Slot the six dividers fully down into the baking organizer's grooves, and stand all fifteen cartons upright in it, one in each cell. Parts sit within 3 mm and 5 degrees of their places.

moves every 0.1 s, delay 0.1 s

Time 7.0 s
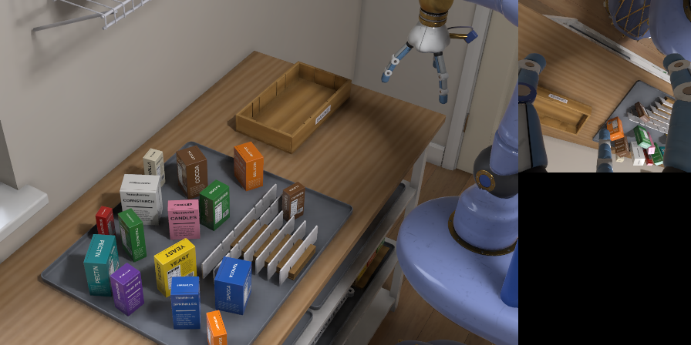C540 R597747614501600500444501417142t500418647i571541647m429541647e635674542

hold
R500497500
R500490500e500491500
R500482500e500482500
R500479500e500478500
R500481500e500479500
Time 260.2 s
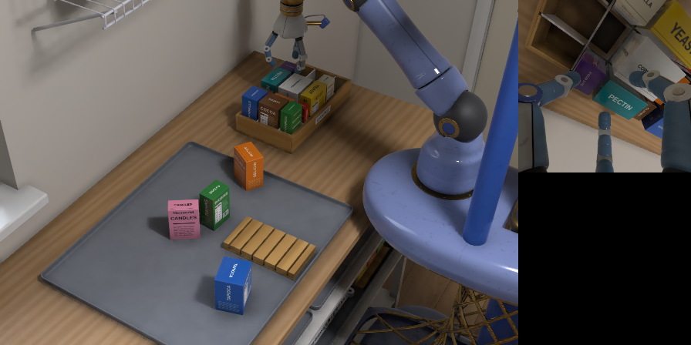C540 R526787692500600498455498411067t500459647i536521647m464521646e561696622

R484500450500484500500
R483501451500484499500e499485471
R483501451500483499500e499488472
R483501450500483500500
R484501450500484500500
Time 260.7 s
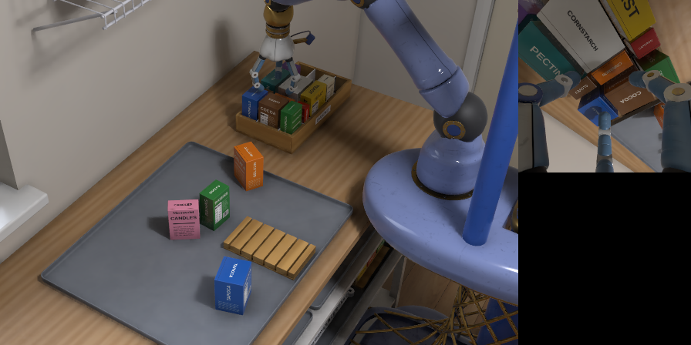C540 R516786662500600500488500401067t500459647i536521647m464521646e562686605

R484501451500484500500
R484502451500484500500
R484502450499484500500
R484502451500484499500e498497480
R483503452500484499500e496499479
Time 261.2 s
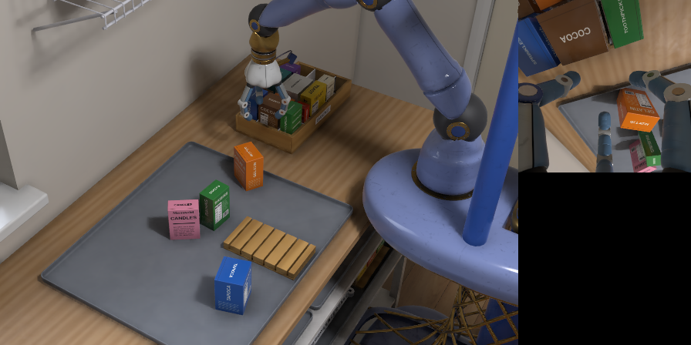C540 R507787634500600500519500402067t500459647i536521647m464521646e564681594

R484506455500485500500
R487509461500487500500
R491511473500491500500
R495511484499495500500
R498507493499498500500
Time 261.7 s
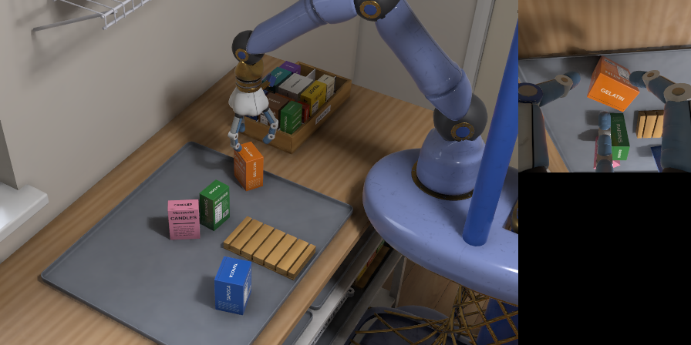C540 R499791612501600501543501410067t500459647i536521647m464521646e561681585

hold
hold
hold
R500507500
R499515499t500503500i497498500m502499500
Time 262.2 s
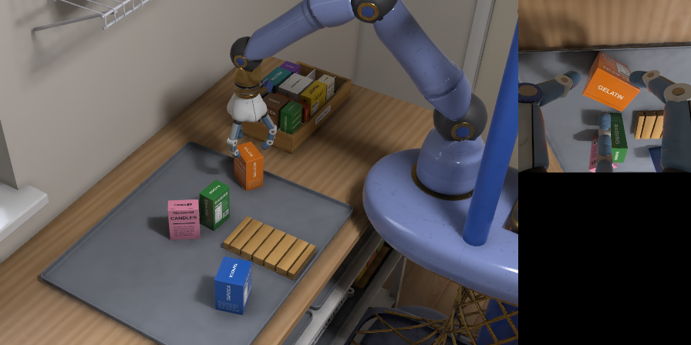C540 R498793610501600500544500410067t500459647i536521647m464521646e560682585

R499517499t500509500i492495500m507496500
R500514500t500502500i498499500m502499500
R500508500t500506498i493496498m507496498
Rt500505500i499499500m503498500
R500500500t500505500m504498500
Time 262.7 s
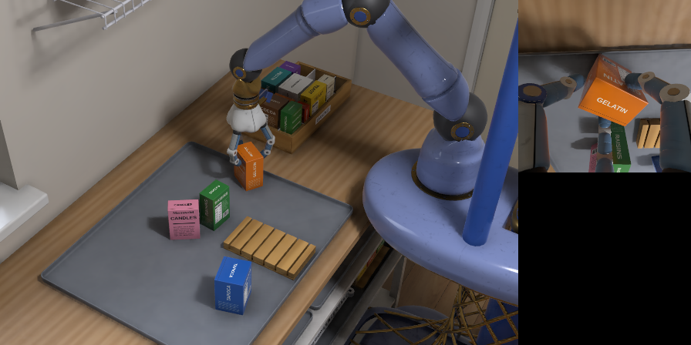C540 R498800610501600500544500410054t500466646i531518646m470517646e556685586

Rt500499501i499500500m500500501
Rt500501499i494497498m504498499
R500499500t500505498i490495497m508496497
R500493500t500507497i488493496m511494496
R500486500t500506498
R501481500i489495497
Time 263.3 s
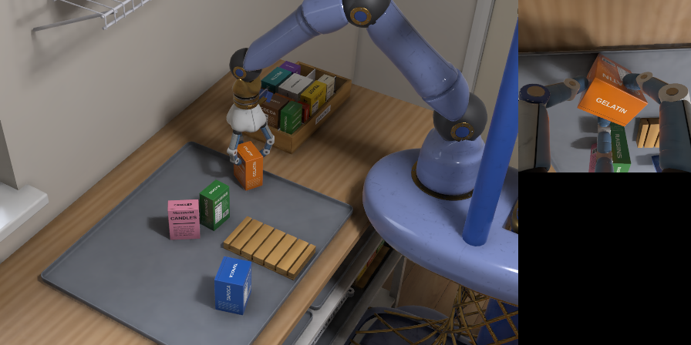C540 R498800610501600500544500410049t500469646i530516646m471516646e557684586

R501481500m510496497
R500488500
R500496500
hold
R500499500
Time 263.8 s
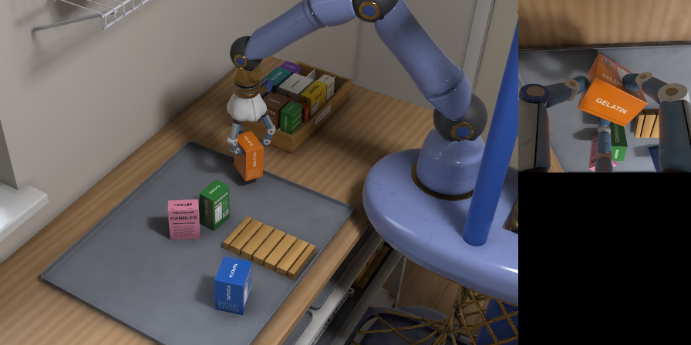C540 R498792610500600500544500410048t500470645i529516646m471516646e560682585

R500497500
R501489501
R502478504500501500500e509493496
R505468513500504500500
R508463522500507500500
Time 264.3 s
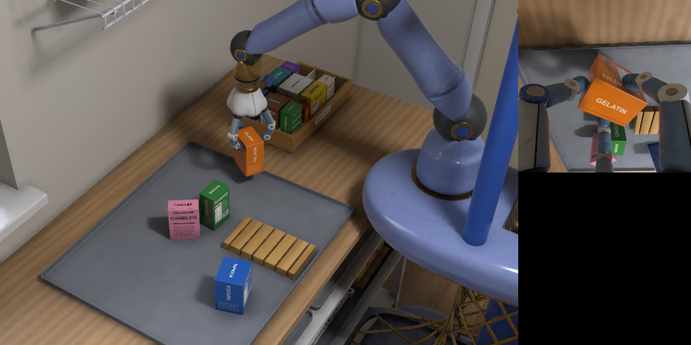C540 R499787611500600501544500410048t500470645i529516646m471515646e563680585

R513465534500510500500
R516471542499512500500
R517479546499513500500
R518484549500514500500
R519489550500514499500
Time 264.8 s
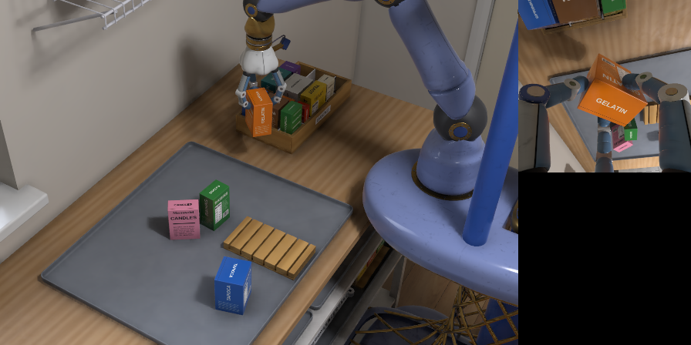C540 R506771630500600500526500403048t500470645i529516646m471515646e570676590

R519491551500515499500i489497497e496505516
R518493551500515500500e495507517
R519493551500514500500e496508520
R519493551500515500500e496510523
R519492551501515500500e496512524
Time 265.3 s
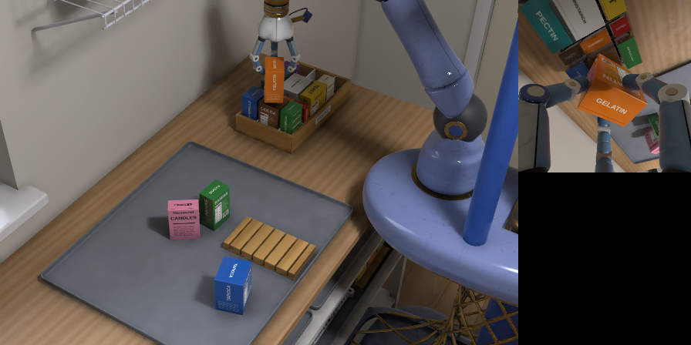C540 R515766655500600499501499400048t500470645i529516646m471515646e569679600

R519492551501515500500e496514526
R519493551500515500500e496517529
R519494551500515500500
R518496551501514500500i489496497m511497497
R518499551501514500500
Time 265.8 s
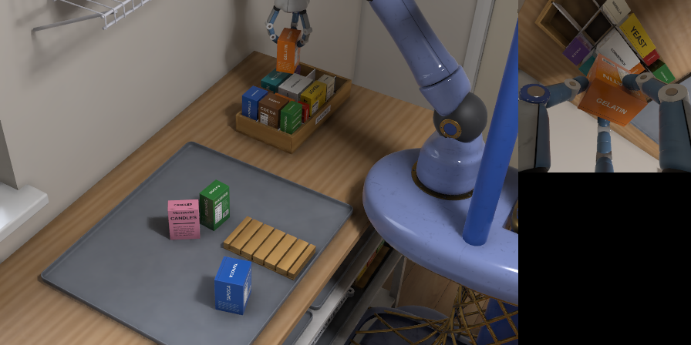C540 R527762686501600498470499405048t500470645i529516646m471515646e567688616

R518504550500514500500
R517513545500513500500t500504499
R514521537501511501500
R508522523501507501500
R503519510
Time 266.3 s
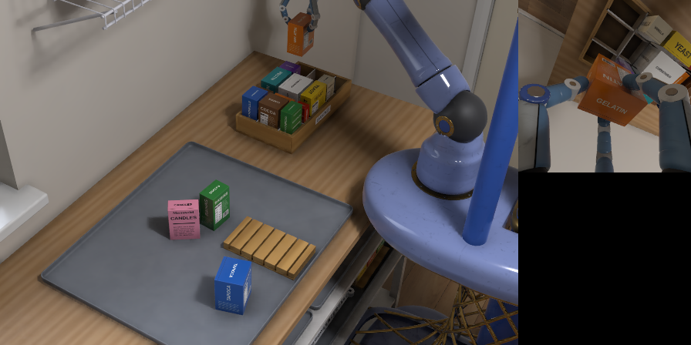C540 R536767711500600498447499415048t500470645i529516646m471516646e569705637

R500510503501501500500
hold
hold
Rm511497497
R500501499
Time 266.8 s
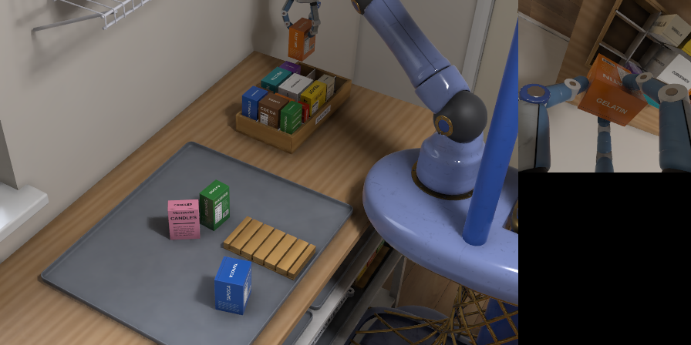C540 R537773714500600499444499417048t500470645i529516646m471516646e569708639

R500506499
R500513500
R499521500
R500525500
R500521500500500499500
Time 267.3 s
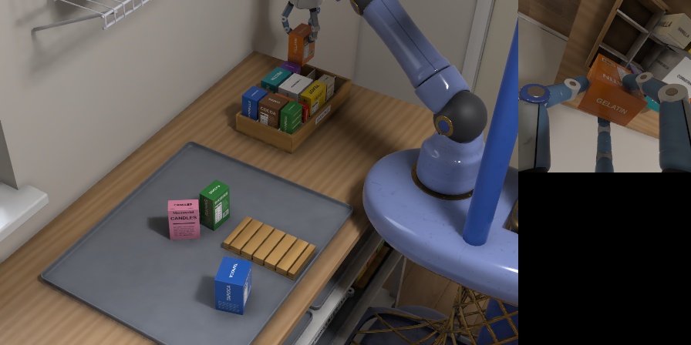C540 R537779713500600499444499417048t500470645i529516646m471516646e568709639

R500515500e494508500
R500508500500500500500i488496496
hold
hold
hold
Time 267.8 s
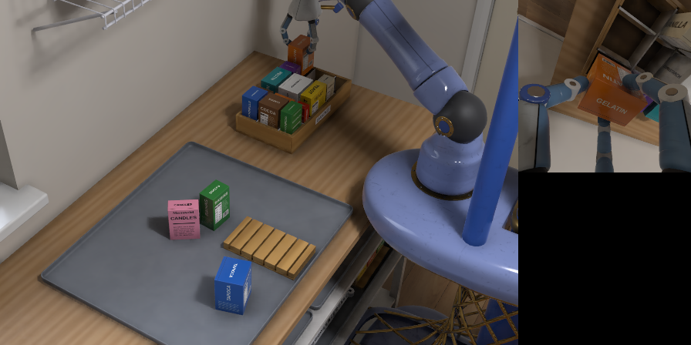C540 R537786713501600498444499417048t500470645i529516646m471516646e566712639

R500506499
R501513499
R501519500
R500522500t500503499i491497497m509498498
R501522500t500501500i497499500m503499500
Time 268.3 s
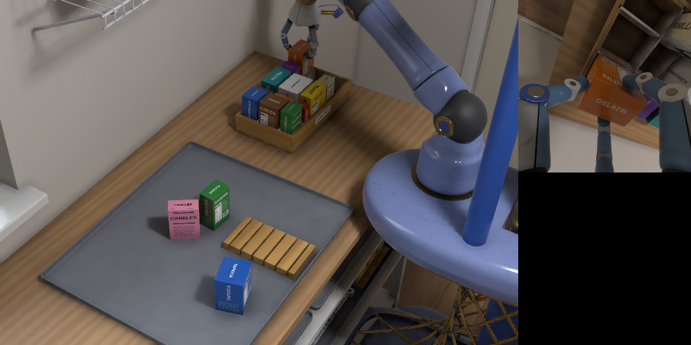C540 R537791713501600498445499417048t500470645i529516646m471516646e566713639

R501519501t500499500i501500500m499500500
R500510501i501501500m499501500
R500503500t500498500i501501500m499501500
Rt500497500i501501500m498501500
Rt500493500i505503500m495503500
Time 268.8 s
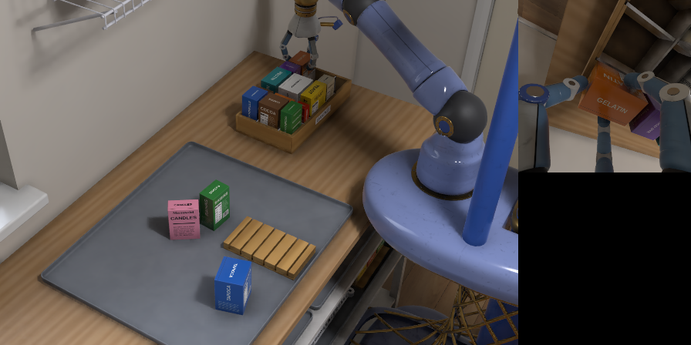C540 R537799714501600498444499417052t500468646i531517646m469517646e565716641

Rt500492501i506504500m494504500
Rt500493501i504503500m496503500
hold
Rt500498500
R500498500m500501500
